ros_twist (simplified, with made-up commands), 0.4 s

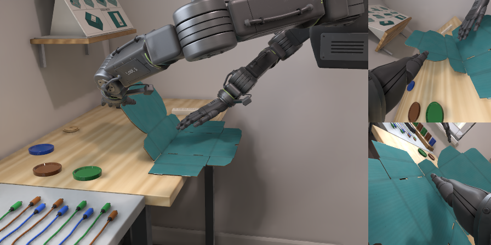R 444 -48 814, 13 9 -99, 82 55 16, 25, tips 46 87 63, 23 120 82, 4 129 86, -15 121 82, -34 103 71. L 579 221 914, 10 -17 -98, -52 83 -20, 25, tips 47 -87 62, 22 -120 81, 4 -129 86, -15 -121 82, -34 -104 70. Base. Camera 20 1153 1221, 37 -89 -28, -93 -37 -3

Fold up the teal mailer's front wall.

right_twist: {linear: {x: 0.002, y: -0.002, z: 0.089}, angular: {x: 0.00, y: 0.00, z: 0.02}}
right_gripper: {position: 0.025}
right_thumb: {thumb_x: 0.000, thumb_y: 0.000, thumb_z: 0.000}
right_index: {index_x: 0.000, index_y: 0.000, index_z: 0.000}
right_middle: {middle_x: 0.000, middle_y: 0.000, middle_z: 0.000}
right_ring: {ring_x: 0.000, ring_y: 0.000, ring_z: 0.000}
right_little: {little_x: 0.000, little_y: 0.000, little_z: 0.000}
left_twist: {linear: {x: -0.130, y: -0.028, z: -0.003}, angular: {x: 0.17, y: 0.16, z: 0.28}}
left_gripper: {position: 0.025}
left_thumb: {thumb_x: 0.000, thumb_y: 0.000, thumb_z: 0.000}
left_index: {index_x: 0.000, index_y: 0.000, index_z: 0.000}
left_middle: {middle_x: 0.000, middle_y: 0.000, middle_z: 0.000}
left_ring: {ring_x: 0.000, ring_y: 0.000, ring_z: 0.000}
left_little: {little_x: 0.000, little_y: 0.000, little_z: 0.000}
cmd_vel: {linear: {x: 0.000, y: 0.000}, angular: {z: 0.000}}
